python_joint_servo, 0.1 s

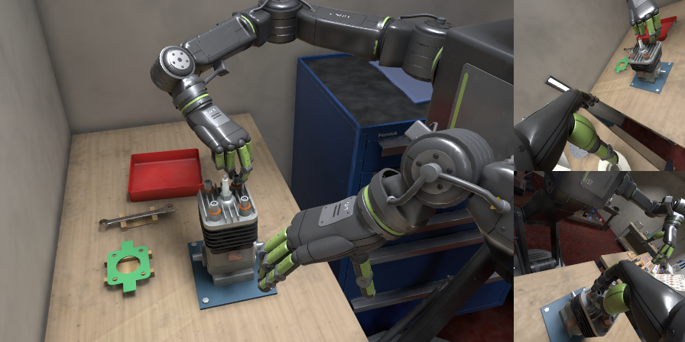R joints 97 53 -101 82 140 -85 -93, 439 -227 205, -6 13 -99, -46 87 15, 3, tips 16 37 124, 24 54 125, 6 58 126, -11 43 56, -22 42 51. L joints 101 50 -87 118 83 -65 33, 453 111 276, 0 0 -100, -78 62 0, 96, tips 15 12 123, 21 -106 124, 4 -106 125, -13 -107 122, -28 -104 102. Torso joints 431. Base. Camera 667 438 706, -31 -76 -57, -93 38 0
right.servo_j([1.688, 0.921, -1.765, 1.439, 2.448, -1.488, -1.625])
right.gripper.move(0.003)
right.move_thumb(0.016, 0.037, 0.124)
right.move_index(0.024, 0.054, 0.125)
right.move_middle(0.006, 0.058, 0.126)
right.move_ring(-0.011, 0.043, 0.056)
right.move_little(-0.022, 0.042, 0.051)
left.servo_j([1.768, 0.879, -1.519, 2.053, 1.444, -1.135, 0.571])
left.gripper.move(0.096)
left.move_thumb(0.015, 0.012, 0.123)
left.move_index(0.021, -0.106, 0.124)
left.move_middle(0.004, -0.106, 0.125)
left.move_ring(-0.013, -0.107, 0.122)
left.move_little(-0.028, -0.104, 0.102)
torso.move(0.431)
base.move(0.000, 0.000, 0.000)

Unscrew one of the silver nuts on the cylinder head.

right.servo_j([1.713, 0.732, -1.800, 1.305, 2.377, -1.765, -1.960])
right.gripper.move(0.000)
right.move_thumb(0.012, 0.048, 0.120)
right.move_index(0.023, 0.050, 0.123)
right.move_middle(0.006, 0.048, 0.121)
right.move_ring(-0.010, 0.043, 0.056)
left.servo_j([1.768, 0.881, -1.518, 2.056, 1.445, -1.135, 0.572])
